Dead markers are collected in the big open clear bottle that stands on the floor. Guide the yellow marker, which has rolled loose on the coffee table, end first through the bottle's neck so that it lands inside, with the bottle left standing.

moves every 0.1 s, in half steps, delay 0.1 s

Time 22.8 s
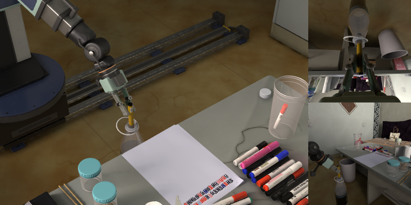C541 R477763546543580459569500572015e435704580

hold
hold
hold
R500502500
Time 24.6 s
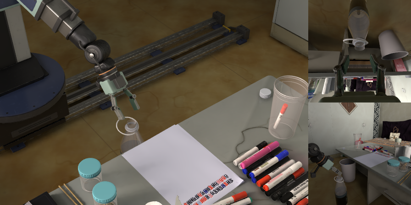C541 R477762546543581459569500572058e435701580

R499418501
R500420500
R500434500
R500452500
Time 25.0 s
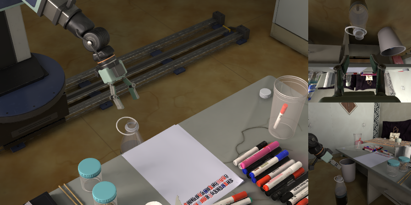C541 R477749546543581459569500572058e434690580

R500468500
hold
hold
hold
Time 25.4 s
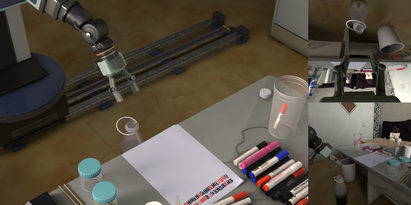C541 R477743546543581459569500572058e433687581

hold
hold
hold
hold
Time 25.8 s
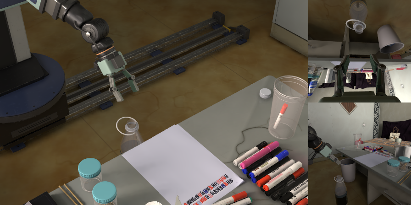C541 R477743546543581459569500572058e433687581

hold
hold
hold
hold
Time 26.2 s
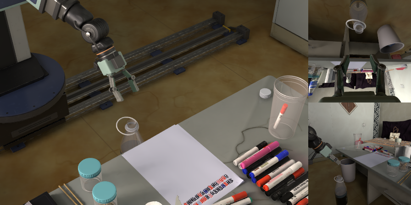C541 R477743546543581459569500572058e433687581

hold
hold
hold
hold
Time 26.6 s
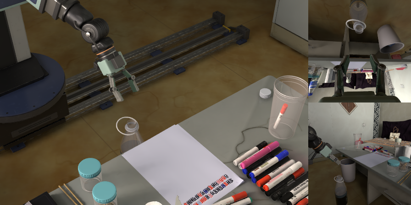C541 R477743546543581459569500572058e433687581

hold
hold
hold
hold
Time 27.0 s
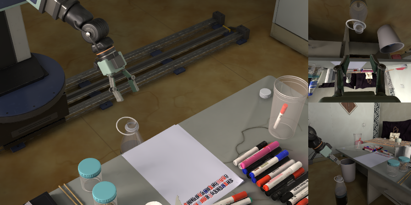C541 R477743546543581459569500572058e433687581

hold
hold
hold
hold
